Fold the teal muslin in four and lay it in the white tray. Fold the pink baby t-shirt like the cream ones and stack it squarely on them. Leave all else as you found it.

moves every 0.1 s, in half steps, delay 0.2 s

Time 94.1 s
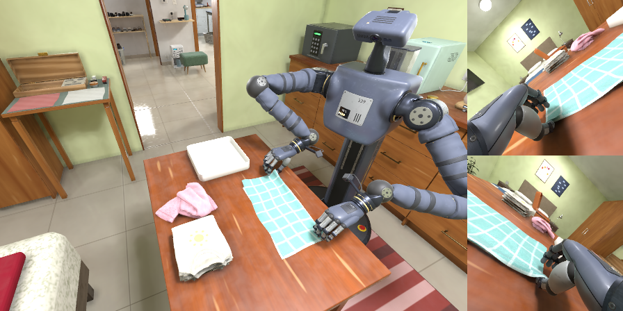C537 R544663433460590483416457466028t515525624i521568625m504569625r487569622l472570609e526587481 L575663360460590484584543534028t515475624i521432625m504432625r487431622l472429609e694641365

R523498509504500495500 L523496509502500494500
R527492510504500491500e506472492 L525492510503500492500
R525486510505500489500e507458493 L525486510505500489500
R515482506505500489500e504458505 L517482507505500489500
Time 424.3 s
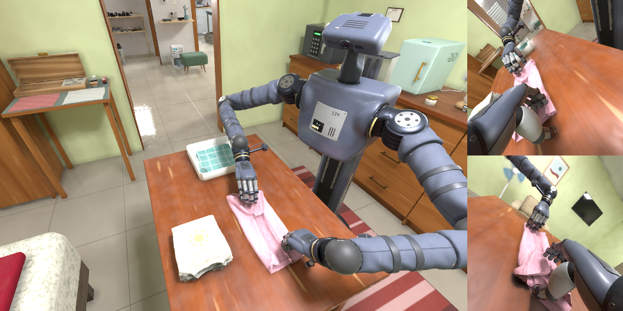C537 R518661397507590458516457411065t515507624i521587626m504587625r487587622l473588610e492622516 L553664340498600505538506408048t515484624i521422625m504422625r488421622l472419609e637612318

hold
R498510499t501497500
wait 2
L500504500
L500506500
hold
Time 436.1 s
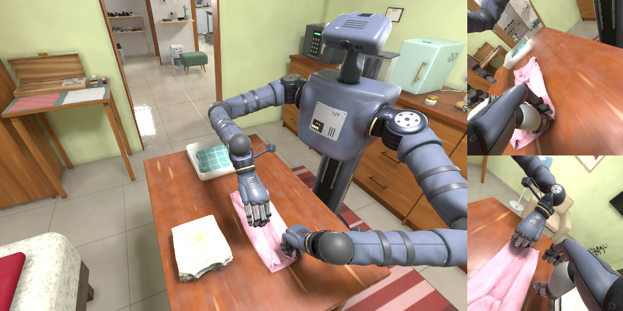C537 R521640355503600491538491408048t515515624i521578625m504578625r487579622l472581609e488606456 L551665344498600504538504408000t513459624i522450626m504447624r487453622l473451609e635613318

R524514425509500504500
R526518427509500504500e547478418
R525522434509500504500
R522526449509500504500
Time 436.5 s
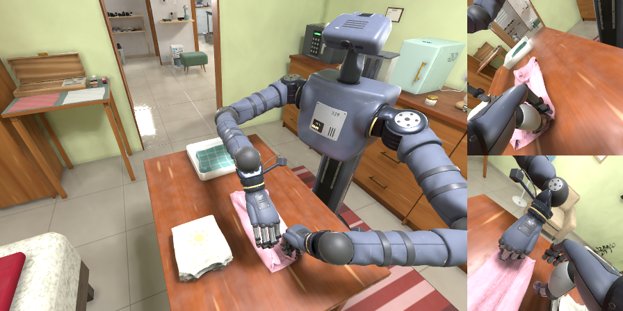C537 R526642340501600499538499408048t515515624i521579625m504578625r487579622l472581609e497603438 L551665344498600504538504408000t513459624i522450626m504447624r487453622l473451609e635613318

R516534462508500503500e536484459
R511546476e523490473
R507560485e515512487
R503568492
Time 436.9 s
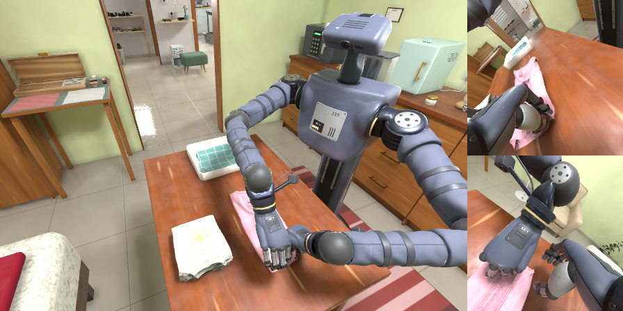C537 R530649331498600505538505408048t515515624i521579625m504578625r487579622l472581609e505601428 L551665344498600504538504408000t513459624i522450626m504447624r487453622l473451609e635613318

R500560497
R498546499
R500534500
R500520500
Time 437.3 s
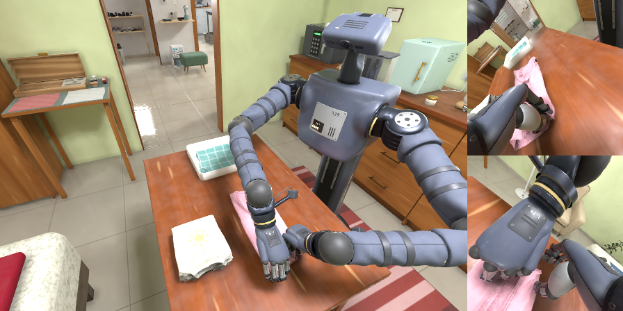C537 R530661330498600505538505408048t515515624i521579625m504578625r487579622l472581609e508608427 L551665344498600504538504408000t513459624i522450626m504447624r487453622l473451609e635613318

R500510500
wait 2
R500506500
R500508500
R497510500
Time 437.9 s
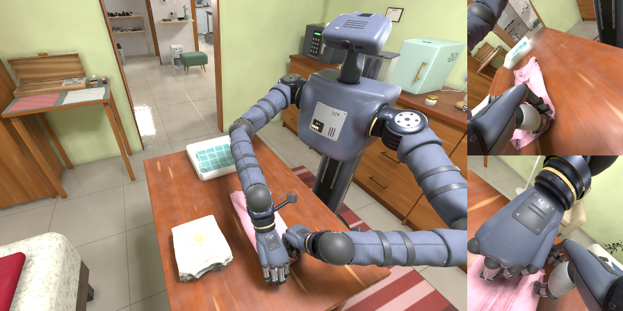C537 R530663330498600504538505408048t515515624i521579625m504578625r487579622l472581609e508609428 L551665344498600504538504408000t513459624i522450626m504447624r487453622l473451609e635613318

R497512500
R498512499
R500512500
R500512500
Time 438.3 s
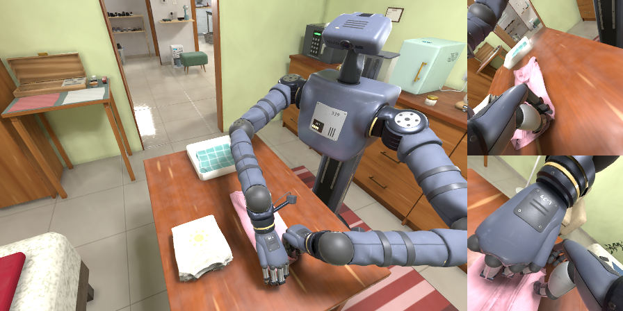C537 R530665330498600504538505408048t515515624i521579625m504578625r487579622l472581609e508610428 L551665344498600504538504408000t513459624i522450626m504447624r487453622l473451609e635613318

R500514500
R500514500502500501500
R499512502
hold
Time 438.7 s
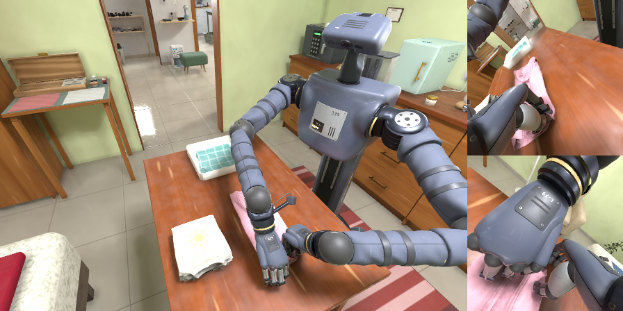C537 R530665330498600504538504408048t515514624i521578625m504578625r487579622l472581609e508610428 L551665344498600503538504408000t513459624i522450626m504447624r487453622l473451609e635613318

Rt500501501
hold
hold
Rt499501500
Ri501500500
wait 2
R499512502500500500500t500506500i500495500m500495500r500495500l500494500
R498512503497500498500
R496512505495500496500m500495500r500495500l500494500
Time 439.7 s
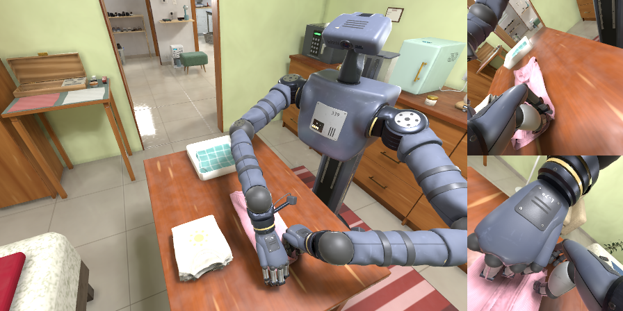C537 R530665330498600504538505408048t515515625i521578625m504578625r487579622l472581609e508610428 L551665344498600504538504408000t513459624i522450626m504447624r487453622l473451609e635613318

R496512505494500498500i500495500m500495500r500494500l500494500
R496514505494500498500t500506499i500495500m500495500r500494500l501494500
R496514505m500495500r500494500l501495500
R496514505t500506500i500496500m500495500r500494500l500495500
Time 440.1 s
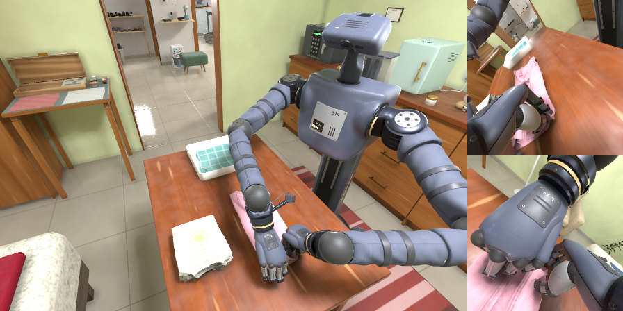C537 R530665331499600501538501407038t515518625i521572625m504571625r487571622l472572609e506611430 L551665344498600503538504408000t513459624i522450626m504447624r487453622l473451609e635613318

R498514503i500496500m500495500r500494500l500495500
R498512503i500496500m500495500r500494500l500495500
R498514503t500506500i500495500m500495500r500494500l500495500
R496514505t500506500i500495500m500495500r500494500l500495500
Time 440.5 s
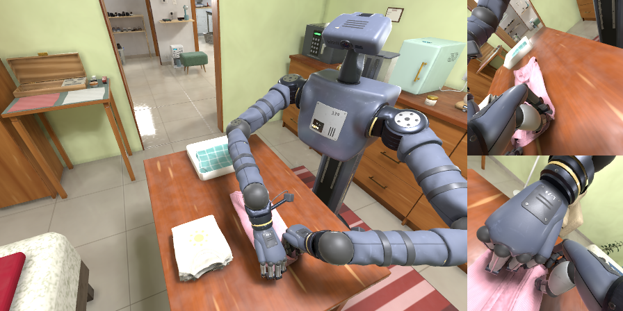C537 R529665332500600500538500407029t515522625i521567625m504565625r487564622l472565609e505611431 L551665344498600503538504408000t513459624i522450626m504447624r487453622l473451609e635613318

Rt500507500i500495500m500495500r500494500l500495500
R498514503t500507500i500495500m500495500r500494500l500495500
R496512505t500503499i500495500m500495500r500494500l500495500
R496514505t500502499i500494500m500495500r500494500l500495500
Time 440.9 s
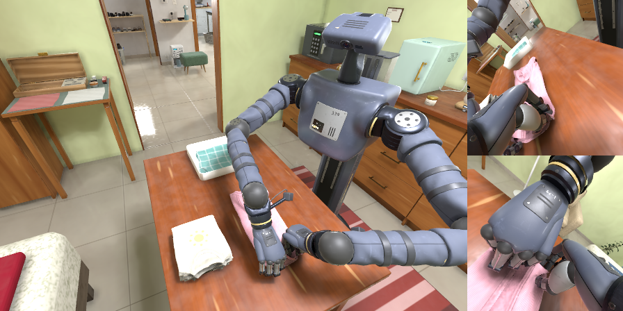C537 R529665333500600500538500407019t515526625i521561625m504559625r487556622l472559609e504612432 L551665344498600503538504408000t513459624i522450626m504447624r487453622l473451609e635613318

R498514503i500494500m500495500r500494499l500495500
R498512503i500494500m500495500l500495500
R496512505i500494500m500494500l501495500
R496512505i500494499m500495500r500499500
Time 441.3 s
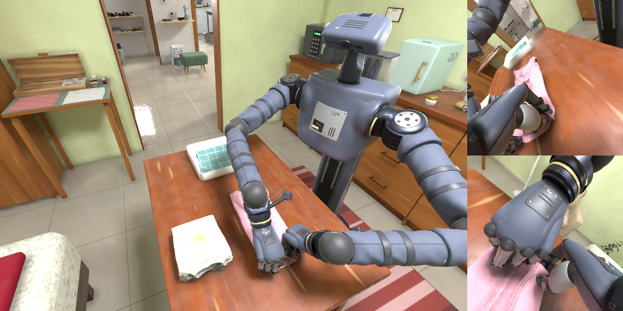C537 R529665334500600500538500407010t515528624i521555626m504553626r487549622l472553609e504612433 L551665344498600503538504408000t513459624i522450626m504447624r487453622l473451609e635613318

R498512503t500506500m500498499
Rt501520495i499489496m501495497
Rt503532487i498483492m501492495
Rt504535483i497481490m501490494
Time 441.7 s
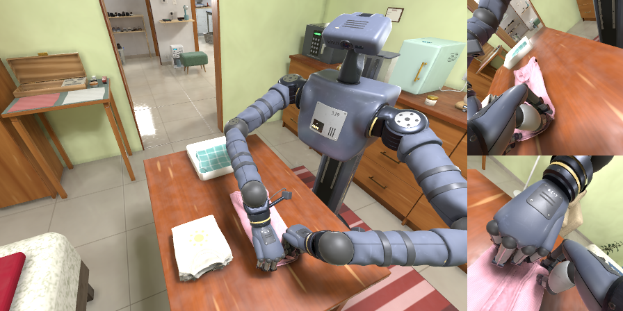C537 R528665334500600500538500407002t515531624i521549625m504548625r487547621l473549609e503612433 L551665344498600504538504408000t513459624i522450626m504447624r487453622l473451609e635613318

Rt504534484i497480490m501490495
hold
R500512500t504534484
Rt504534483i497478489
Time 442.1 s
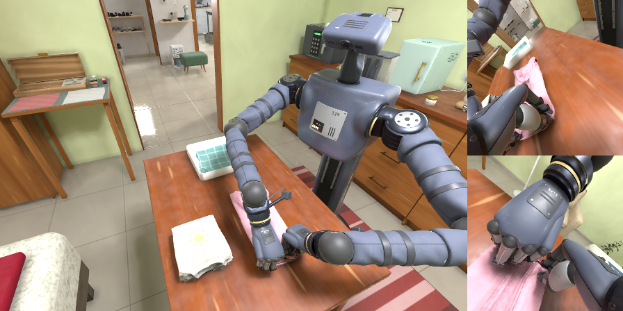C537 R528665334500600500538500407000t516536623i522549625m503545624r487547621l473549609e503612434 L551665344498600504538504408000t513459624i522450626m504447624r487453622l473451609e635613318

R500508500t504535483 L501504498
R500504500 L501500498498500499500
R499496502 L500492500497500498500
R498486503501500498500 L499482502497500498500
R498476506 L498476503497500498500
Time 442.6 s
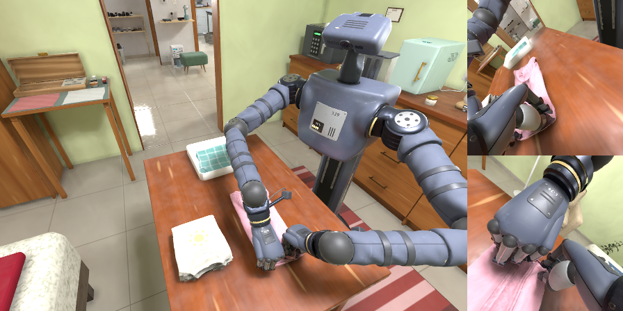C537 R528665334500600500538500407000t515536624i521550625m503545624r487547621l473549609e503612434 L551664344499600503538503408000t513459624i522450626m504447624r487453622l473451609e635612318

R500472507 L498472503497500498500
R496472509 L498472506
R494472511 L496472512
R495472514 L493472515
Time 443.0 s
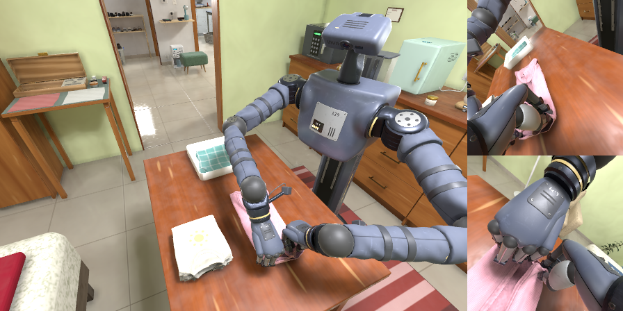C537 R528660336500600500538500407000t515536624i521550625m503545624r487547621l473549609e501609435 L551659344501600501538500408000t513459624i522450626m504447625r487453622l473451609e635610317

R495474516 L493474515
R492474517 L494476518
R495474516 L493476520
R494478518 L494478518
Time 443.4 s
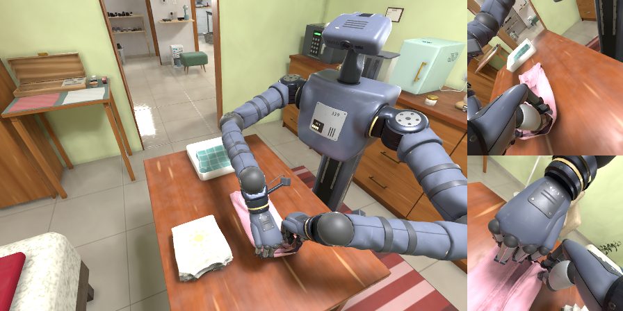C537 R527653339500600500538500407000t515536624i521550625m503545624r487547621l473549609e498606438 L549653347501600500538500408000t513459624i522450626m504447625r487453622l473451609e633608317

R495482516 L495480516
R495486514 L496486512
R496492509 L497492510
R499496504 L498496506
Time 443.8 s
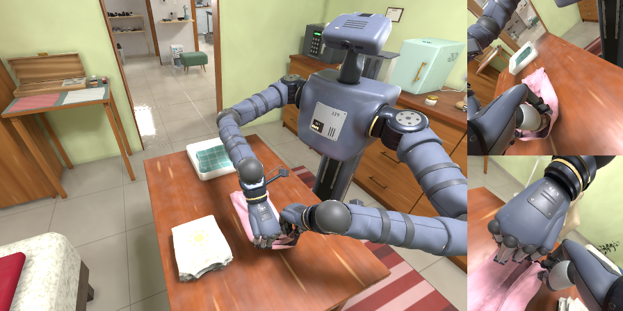C537 R525648342500600500538500407000t515536624i521550625m503545624r487547621l473549609e495604441 L548648351500600500538500408000t513459624i522450626m504447625r487453622l473451609e631607317

hold
hold
hold
R498498506 L498498506498500499500
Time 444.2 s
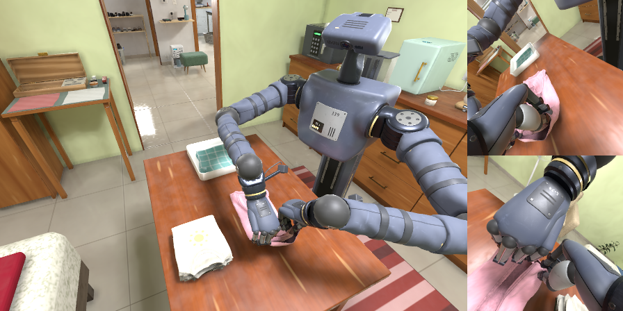C537 R525647343500600500538500407000t515536624i521550625m503545624r487547621l473549609e495604441 L548646352500600501538500408000t513459624i522450626m504447625r487453622l473451609e631607317

R495492514e490482510 L496492512
R491484521497500500500 L493486520497502500500
R492478527496500499500 L491482526496502499500e481484498
R490476530 L489478532496500499500e477478497
R486476535497500498500 L489478534496500499500
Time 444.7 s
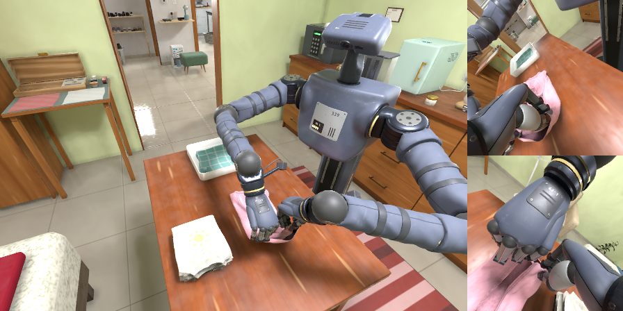C537 R524645346500600499538499407000t515536624i521550625m503545624r487547621l473549609e492602446 L547644355501600499537499407000t513459624i522450626m504447625r487453622l473451609e628606317

R487480537497500498500 L488480536496502499500
R487482537496500499500 L487482537496502499500
R485484539494500498500 L485484539494500498500
R484486541492502497500 L484486541492500497500
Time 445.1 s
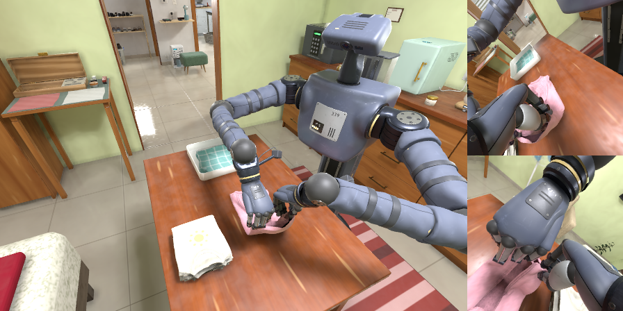C537 R521639353502600496538496407000t515536624i521550625m503545624r487547621l473549609e488601454 L544639362502600495537495407000t513459624i522450626m504447625r487453622l473451609e622603317

R483488542492502497500 L484488543492502497500
R483490542492500497500 L484490543492502497500
R484492543492500497500 L484492543492500497500
R484496543492500497500e489500554 L483496542491500498500
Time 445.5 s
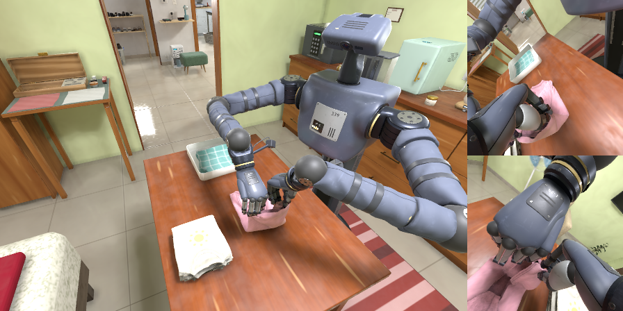C537 R518636362503599490537490407000t515536624i521550625m503545624r487547621l473549609e484602465 L541636370504599490536489407000t513459624i522450626m504447625r487453622l473451609e613601318

R484500543491500496500e491502558 L483500542491500498500
R484506543491500496500e494506558 L484504543490502497500
R483510542491502496500 L486508542488502496500
R483512542491502496500 L484512541490500497500
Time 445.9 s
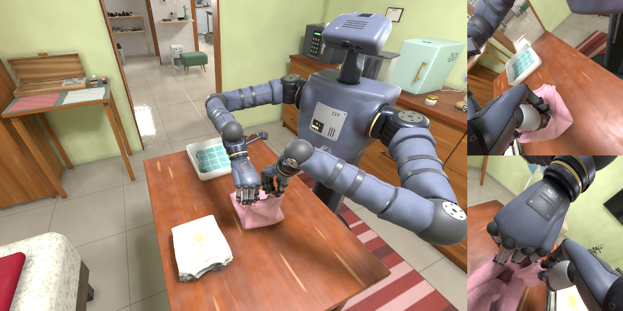C537 R514635371506599484536483408000t515536624i521550625m503545624r487547621l473549609e482604478 L537635379506598484536483408000t513458624i522450626m504447625r487453622l473451609e603598321

R487514537491500496500 L487514537492500497500
R489514532492500497500 L489514532492502497500
R492512524494500498500 L491512521494502498500
R495510514 L495510514496500499500
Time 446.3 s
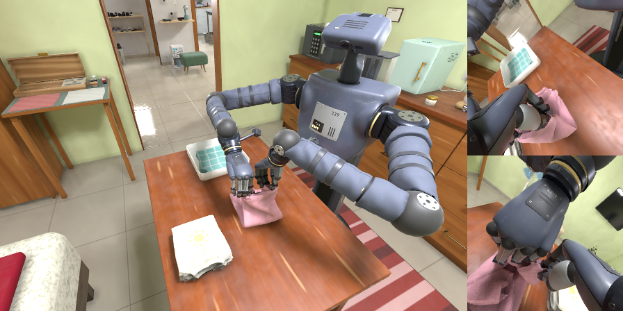C537 R511637379509597477535476410000t515536624i521550625m503545624r487547621l473549609e482607489 L534637387509597477534475409000t513458624i522450625m504447625r487453622l473451609e593597325

R498508506498500499500 L498506506
L500502503
hold
hold
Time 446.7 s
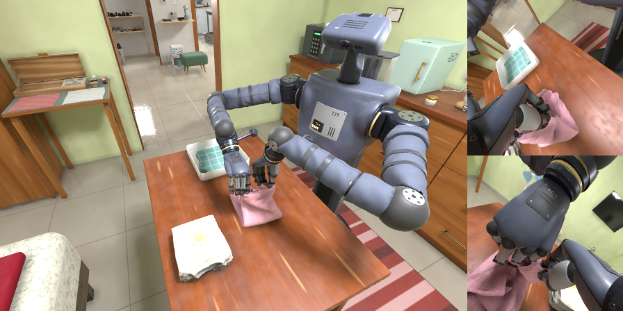C537 R510638381509596475534473410000t515536624i521550626m503545624r487547621l473549609e482608492 L533638390510596474534472410000t513458624i522450625m504447625r487453622l473451609e591597326

R498504506498500499500 L498506506498500499500
R497508510496500499500 L494508511497500498500
R494512518494500498500 L492512517494500498500
R493516522494500498500 L491516521494500498500
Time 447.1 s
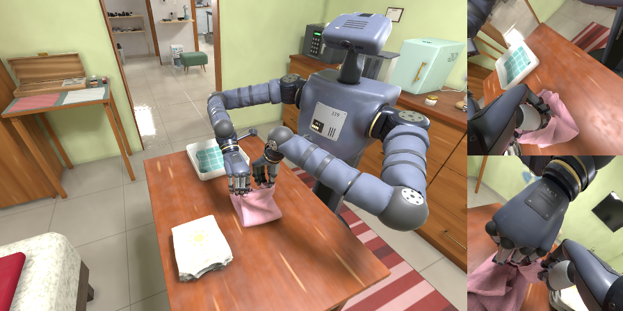C537 R510639382510596473534472410000t516536624i521550626m503545624r487547621l473549609e483609494 L533639391510596473534471410000t513458624i522450625m504447625r487453622l473451609e589597327

R491520526492500497500 L492520527492500497500
R491522526491500496500 L491522526491500498500e467486523
R491524526491500496500 L491524526491500498500
R491524526490500497500 L491524526491500498500
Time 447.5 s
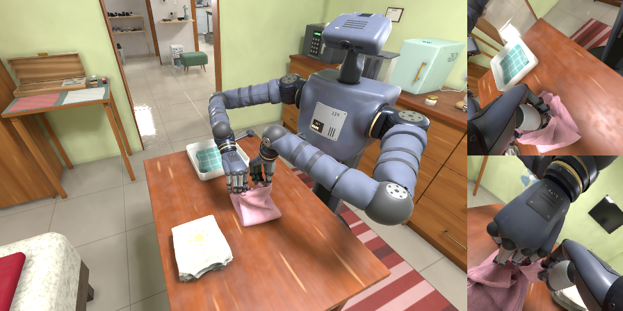C537 R508642387512594468534466412000t516537624i521550626m503545624r487547621l473549609e484612502 L531642396512594468533465412000t513458624i522450625m504447625r487453622l473451609e583596331

R491526526490500497500 L491526526491500496500
R492528524491500496500 L492526524491500496500
R492528524491500496500 L493528522490500497500
R491530521491500496500 L493530522491500498500
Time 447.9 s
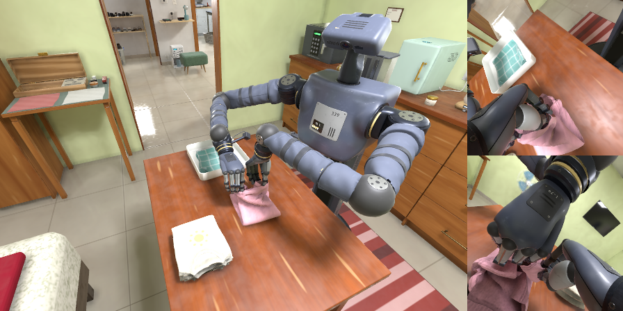C537 R506647392515591461532459415000t516537624i521550626m503545624r487547621l473549609e487616510 L529647401515591461532459415000t513458624i522450625m504447625r487453622l473451609e577597337

R493530520490500497500 L494530521491500498500
R494532518490500497500 L493530520490500497500
R494530518492502497500 L493528515490500497500
R495526514492502497500e509504517 L496524512492500497500
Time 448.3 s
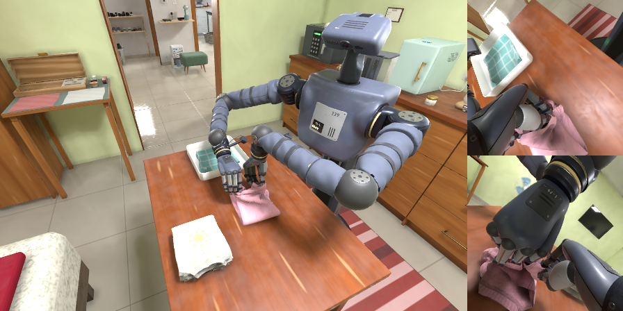C537 R504653396517588455531452418000t516537624i521550626m503545624r487547621l473549609e491620516 L527653405517588455531452418000t513458624i522450625m504447625r487453622l473451609e571598343

R497518508494500498500e507504510 L498520509
R499514504 L498514506497500500500
L499508502
hold
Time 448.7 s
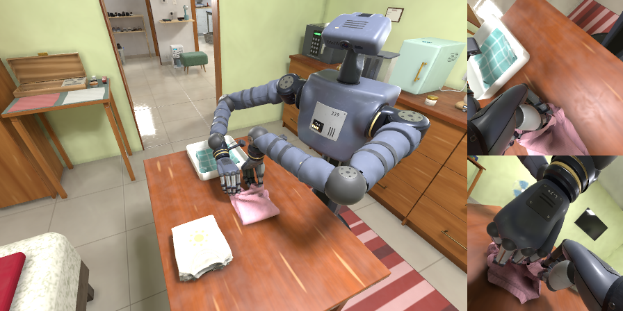C537 R504657398518585451530448420000t516537624i521550626m503545624r487547621l473549609e493622518 L526657407518585451530448420000t513458624i522450625m504447625r487453622l473451609e568599346

hold
R498506503497500500500 L500504503498500499500
R498508506496500499500 L501506506497502498500
R497510508494500498500 L500508507495502496500
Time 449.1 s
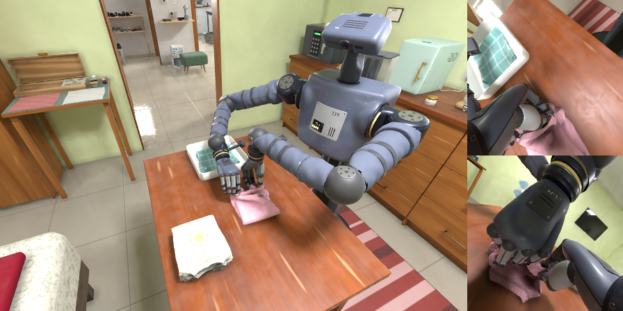C537 R504657398518585451530447420000t516537624i521550626m503545624r487547621l473549609e494623518 L526657407518585451530447421000t513458624i522450625m504447625r487453622l473451609e568599347

R497508508 L500508507
R498510506497500498500 L498508506496500499500
R498508506496502499500 L499508504496502499500
R499506504
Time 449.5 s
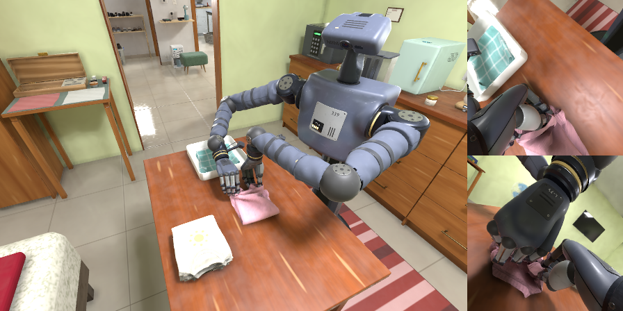C537 R503658400519583448529445422000t516537624i521550626m503545624r487547621l473549609e495625520 L526658408520583448529444422000t513458624i522450625m504447625r487453622l473451609e566599349

L500502503
hold
hold
Rt504533484i497478489
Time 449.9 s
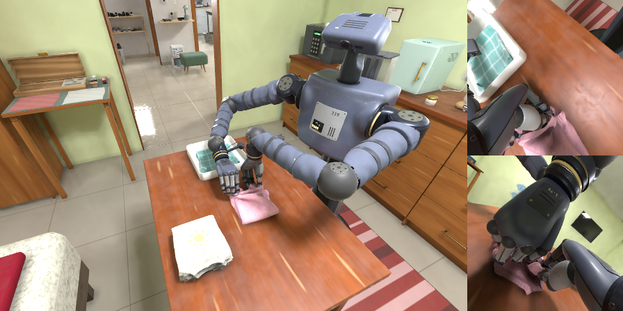C537 R503659400519582447529443423000t516537624i521550626m503545624r487547621l473549609e496625521 L526659409519583447528444422000t513458624i522450625m504447625r487453622l473451609e565599350

Rt502524490i498487494m501498497r500505501l499505501 Lt505475487i498512494m501504497r500495500l499495501
R500502500501498498500t500505498i500503499m501511500r499514501l498510501 L500504500500498500500t503497497i499496499m500495500r500490500l499490501
Rt500492501i501514501m500519502r500516500l499516500 Lt502513500i499486501m500488501r499482500l499484500
R501502498t500488501i503515499m501518501r501511499l500515500 Lt502516501i499484500m500489501r500485501l500484500
Rt500487502i501514499m501514501r501508499l501509499 Lt502517502i499485500m500491501r500490500l501491499
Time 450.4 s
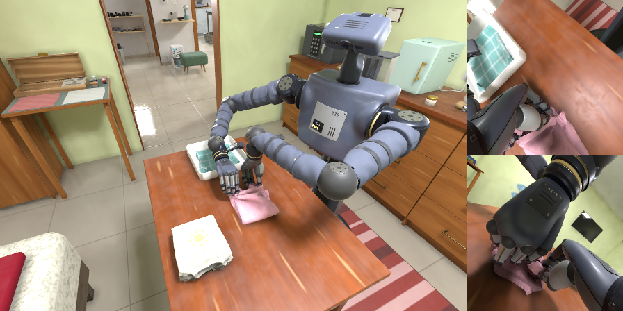C537 R503659400520583447529444423000t515539623i519554626m503551624r487556622l472556610e496625521 L526659409520583447528444423000t513458623i522448625m504443625r487447622l472444610e565599350

Rt500494501i500505500m501505500l501505499 Lt500507501i499494500m500497500l501495499
Rt500499500 Lt500501500i500499500
Ri500498500 Lm500501500
Lm500501500
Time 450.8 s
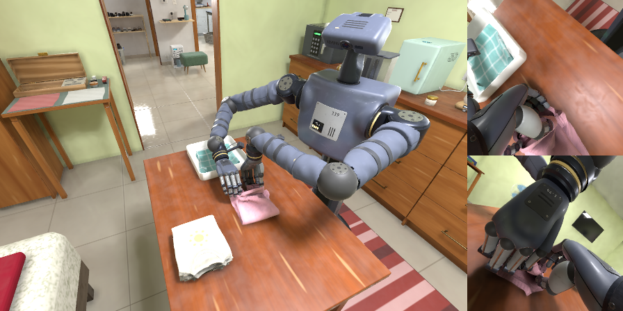C537 R503659400520583447529444423026t515526625i521568626m504567626r488566621l472568609e496625521 L526659409520583447529444423027t515474625i521432626m504433626r487434622l472432609e565599350

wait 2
R497498508 L496496505
R493492515500502500500 L494490511
R491484521 L491482518502500501500
R493474522503500500500 L493474522503500502500
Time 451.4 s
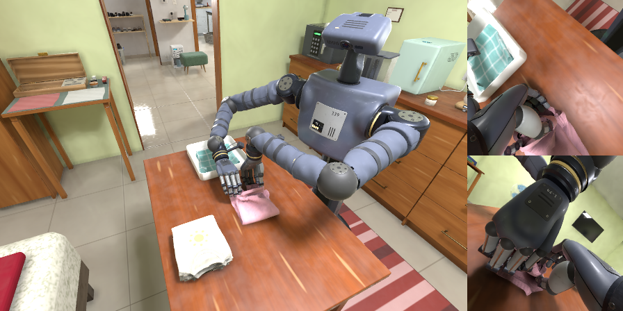C537 R503658401520583447529444423024t515527624i521566625m504567626r488567621l472569609e496624522 L526658409520583447529444423024t515473624i521433626m504434626r487433622l472431609e565599351

R493466520506500502500 L493466520506500502500
R496460512509500504500 L496460512509500504500
R501458498515500504500 L500458497514502505500
R506460482518502506500 L506460482518502506500
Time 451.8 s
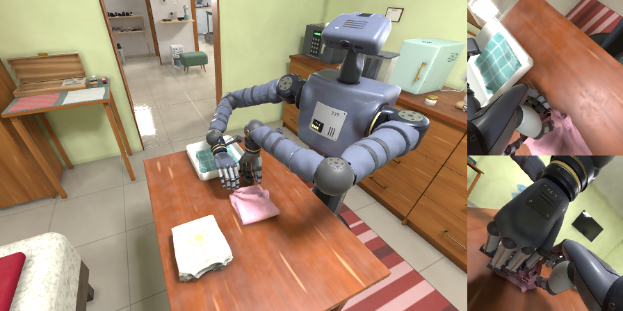C537 R501652405518584449529446421024t515527624i521566625m504567626r488567621l472569609e495618525 L524652414519585450529447421024t515473624i521433626m504434626r487433622l472431609e564596352

R513462467520502507500e466462459 L512464464520502507500
R517466458521502506500e464466445 L517468455521502506500e550492440
R516472452521502506500e465474433 L519474449521502506500
R518480451520502507500e469480429 L519480449518500506500
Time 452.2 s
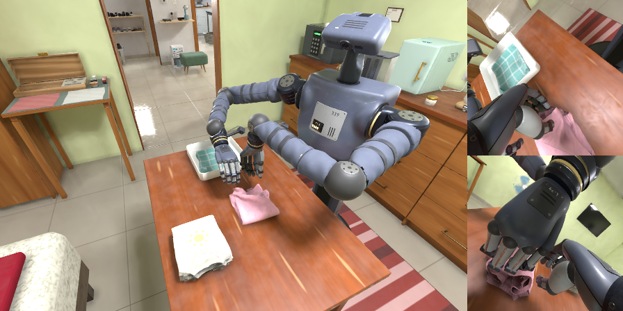C537 R502643401514591461530458414024t515527624i521566625m504567626r488567621l472569609e489611517 L525643409513591461531459414024t515473624i521433626m504434626r487433622l472431609e572595341

R516490452518502506500e473482429 L519492452518500506500
R515496454518502506500 L516498452516502505500
R515500454516502505500 L516502452518502503500
R516502452515502507500 L516502452516502505500
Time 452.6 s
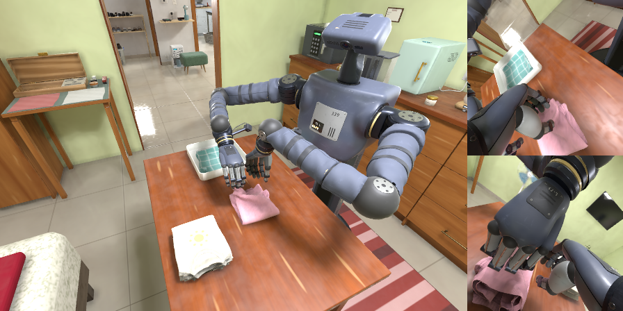C537 R506640392509596474531473409024t515527624i521566625m504567626r488567621l472569609e484608502 L529640399508596474532473409024t515473624i521433626m504434626r487433622l472431609e585599331

R518504453515502507500 L516504452516502505500
R519502452516500505500 L518504451516500505500
R516504457515500504500 L517506455515500504500
R513504463512502504500 L513504463513502503500
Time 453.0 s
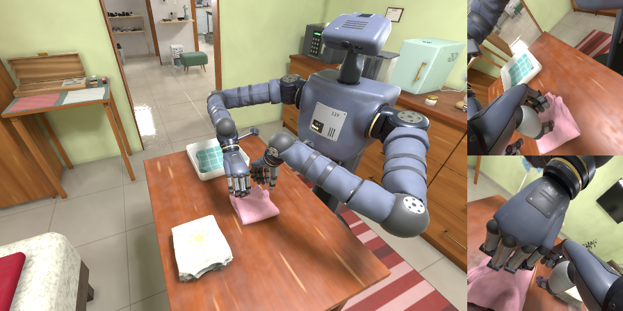C537 R509640382505599486530485406024t515527624i521566625m504567626r488567621l472569609e482606486 L533640390504599486531485406024t515473624i521433626m504434626r487433622l472431609e598604324

R509502472509502504500 L509504472509502502500
R506502482 L505504481506500502500
R503502492502500501500 L502504491
hold
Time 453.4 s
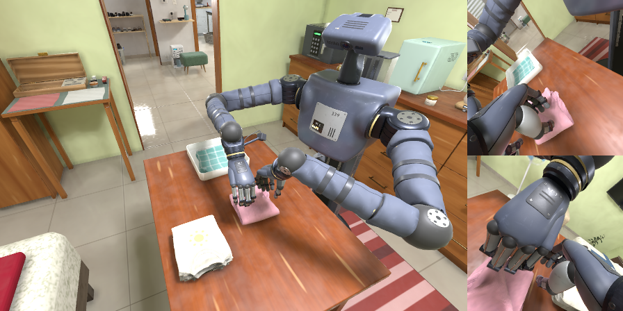C537 R512640375502600495530494405024t515527624i521566625m504567626r488567621l472569609e482604476 L535640382501600495531494405024t515473624i521433626m504434626r487433622l472431609e606607321

hold
hold
hold
R502504494504500501500t500491500i500509500m500508500r500509500l500509500 L504504495504500501500t500508500i500492500m500492500r500491500l500492500
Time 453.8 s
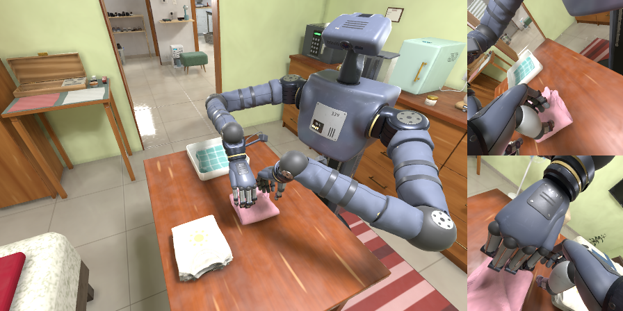C537 R512640375502600495530495405024t515527624i521566625m504567626r488567621l472569609e482604476 L535640382501600495531495405024t515473624i521433626m504434626r487433622l472431609e606607321

R503506490510500503500t500490500i500510500m500510500r500510500 L504504491509500502500t500510500i500491500m500490500r500490500l500490500
R505508484516498505500l500508500 L507508485515500504500
R509512482520498507500 L507514480520500507500
R509518479524498508500 L509520479524498508500
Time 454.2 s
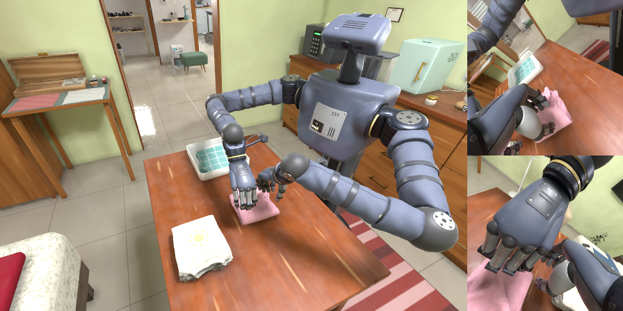C537 R512641373500600500530500405040t515520624i521574625m504575626r488575621l472577609e483603471 L536641381500600500531500405040t515480624i521426626m504426626r487425622l472423609e609609320

R509524479526500509500 L509524482525498507500
R507528480526500509500 L507528485527500508500
R507530485526498509500 L505532486526500509500e536526502
R504532491524498508500 L504534491524498508500
